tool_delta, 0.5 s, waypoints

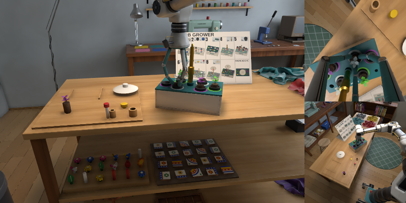R 100 295 848, 0 100 0, -32 0 95, 23, tips 0 -18 199, 15 9 199, -15 9 199. Base. Camera 408, -1 41 91, 100 2 0

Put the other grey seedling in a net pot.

R500500500500500500512t500493500i507504500m492504500
